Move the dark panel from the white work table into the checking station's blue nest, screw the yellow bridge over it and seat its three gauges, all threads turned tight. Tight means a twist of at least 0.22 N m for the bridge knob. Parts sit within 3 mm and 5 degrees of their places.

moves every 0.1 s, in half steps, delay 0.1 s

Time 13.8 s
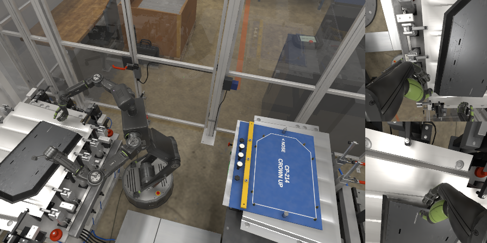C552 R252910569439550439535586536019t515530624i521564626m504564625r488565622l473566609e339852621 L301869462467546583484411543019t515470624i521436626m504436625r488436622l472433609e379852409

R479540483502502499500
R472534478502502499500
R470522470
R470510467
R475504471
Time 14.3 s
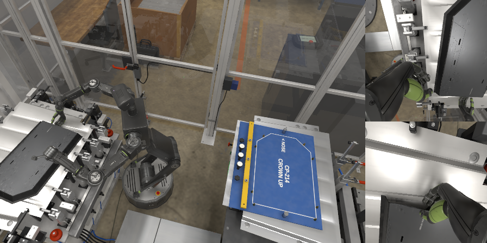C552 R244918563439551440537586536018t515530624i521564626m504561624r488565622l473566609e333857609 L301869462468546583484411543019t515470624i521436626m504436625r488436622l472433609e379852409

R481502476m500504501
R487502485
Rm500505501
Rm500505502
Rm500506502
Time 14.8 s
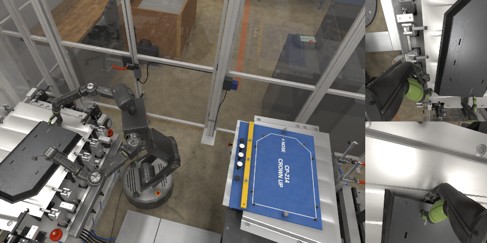C552 R241918559439552440537586536018t515530624i521564626m504561625r488565622l473567609e330858603 L301869462468546583484411543019t515470624i521436626m504436625r488436622l472433609e379852409

Rt500505500i500494499m500498501r500495500
Ri500494500m500497501
Rt500505500i500494500m500496501r500494500
Rt500504500i500495500m500496500r500494500
Rt500499500i500494500m500495500r500494500
Ri500494500m500494500r500494500
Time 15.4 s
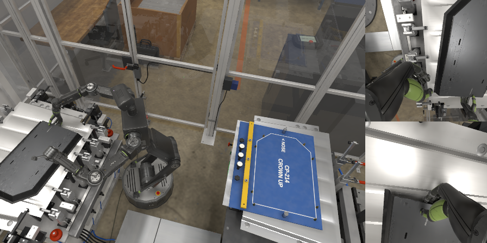C552 R240918559439552440537586536006t515534625i521556626m504555625r488556622l473566609e330858604 L301869462468546583484411543019t515470624i521436626m504436625r488436622l472433609e379852409

Ri500495500m500495500r500495500
Rt501511497i500496498m500499499r500495500
Rt501513496r500498499
Rt501515496i499494497m500499498r500498499
Rm500497499r501496498
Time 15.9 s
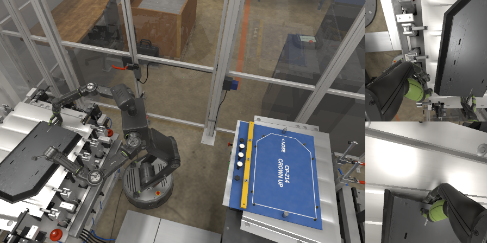C552 R240918559439551440536586536002t515536624i521553625m504553625r487553623l472566609e331858604 L301869462468546583484411543019t515470624i521436626m504436625r488436622l472433609e379852409

Rt501514496i499493497m500496498r501496498
Rt501514496r501495498
Rt501516495i500492497l500499500
Rt502517494
R505498504
Rt502519494i499491497m500495498
Rt502520493i498490496r501494497l501499500
hold
Rt502522491i499489495m501495497
R504494502
R506468498505500497500t503524490i500488495m501494497l500499500
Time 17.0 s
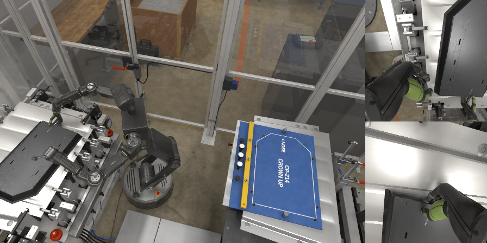C552 R240918559439551440536586536001t515536624i521552625m504552625r487553622l473565609e331858604 L301869462468546583484411543019t515470624i521436626m504436625r488436622l472433609e379852409

R508438497511502495500
R512418496511504495500t503524490i498486494m501493496r501492496
R521420502510504493500t503525489i498485493m501492496l500498500e499450491
R528426512507506493500t503526489i498484493
R535430522505506489500t503527488
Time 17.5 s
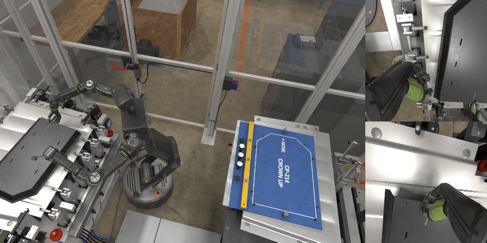C552 R243904559440558445540581542000t515538624i522553625m505553625r487554623l472565609e331847605 L301869462468546583484411543019t515470624i521436626m504436625r488436622l472433609e379852409

R542438532501508487500t503528487l500497499
R545442537498510487500t504530486i497484493r502491496
R552446544495510486500
R557450551493510486500t505532484m500491495r502490495l500497500
R561456560491512484500
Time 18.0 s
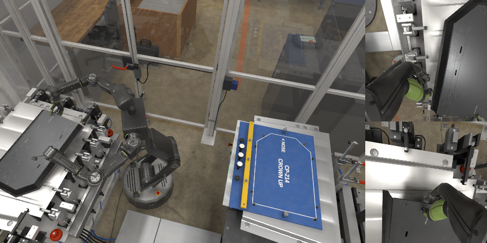C552 R254889568441563449550578538000t514537624i521551625m505553625r487555623l473566609e338840617 L301869462468546583484411543019t515470624i521436626m504436625r488436622l472433609e379852409

R564460565489512484500
R566466568489512484500
R565472574488510482500t507533484i499488494
R563476581486510483500
R562480586486510483500
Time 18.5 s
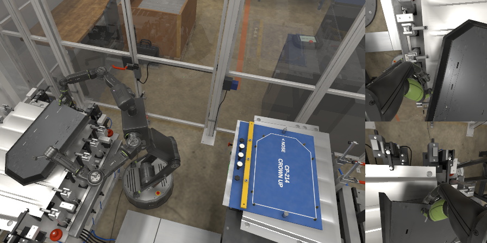C552 R271881587442564449560576526000t513536624i521549624m505553625r487557624l473569610e352840635 L301869462468546583484411543019t515470624i521436626m504436625r488436622l472433609e379852409

R558484591488510482500t508533484i499490495m499492495r501487493l499495499e548510542
R553490595489508484500e544510535 L503498501
R550494597489504484500e536512528 L494502509503500501500
R546496599491502484500 L482510520504498499500
R541498598493502486500 L469520536506498498500
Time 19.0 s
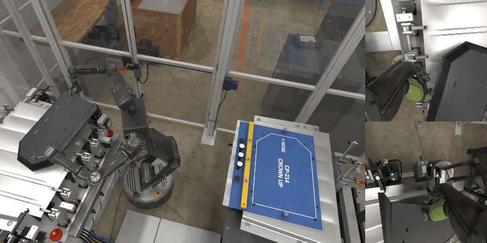C552 R285879612445564446568571516000t512536624i521549624m503553625r486558624l472570609e366845646 L300869464467545583484411542019t515470624i521436626m504436625r488436622l472433609e377853411

R536500599495500489500 L457526547507496500500
R531502595496498491500t510533484i499491496m502491496r503485493l499495500 L451534553507496500500
R530502593495498493500 L453540555509496499500
R527502586497498495500 L454546553510496500500
R524502581498498494500 L455550551510496500500
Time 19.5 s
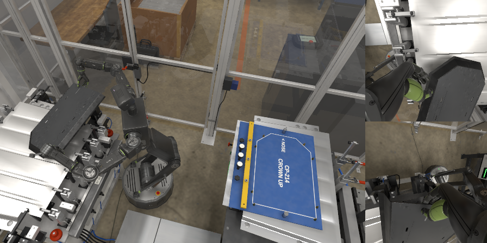C552 R293881638448564443570570515000t513537624i522549624m505553626r487558624l473571609e373848650 L287878478466539585481408535019t515470624i521436626m504436625r488436622l472433609e367858421

R518500572498496494500 L456554549509496499500
R514500563t511533484r502484492 L459558546509496499500
R511498551498498494500 L464560539508496502500
R511498541 L472558534508496502500e482524537
R511498526498500494500 L481544522506496501500e486516529
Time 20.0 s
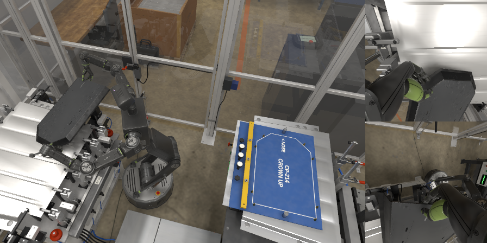C552 R296882656450563441569570517000t513537624i522549624m505553626r487558624l473571609e370847649 L275894491463532587480406526019t515470624i521436626m504436625r488436622l472433609e360866433

R510496515497500492500 L489532515504496499500
R508494504 L497516507
R506494498499502491500
R506496498499502491500
Rt512533484i498492496r503483491 L503496498
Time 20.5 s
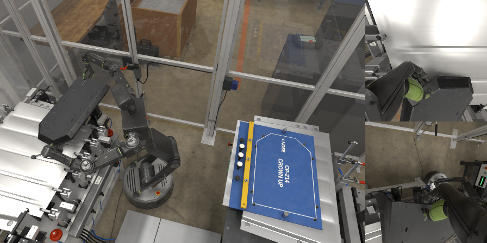C552 R296883660451564440570570517000t513537624i522549624m505553626r487558624l473571609e368847647 L272900494462530587479405523019t515470624i521436626m504436625r488436622l472433609e359868436

hold
hold
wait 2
L505496497
hold
hold
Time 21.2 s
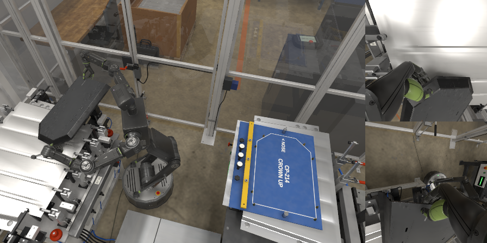C552 R296883660451564440570569517000t514537624i521550624m505553626r488558623l473571609e367846647 L272900493462530587479405523019t515470624i521436626m504436625r488436622l472433609e359868436

hold
R505494494497500492500t513533484i499493497l497494499 L504498495 B500500499
R499494488 L505498489500498500500 B500500496
R492494481498498494500 L508498480500496500500 B500500492
R485496474498496494500 L510498472500496500500 B500500488
R477496467498494494500 L511498466500494500500 B500500485
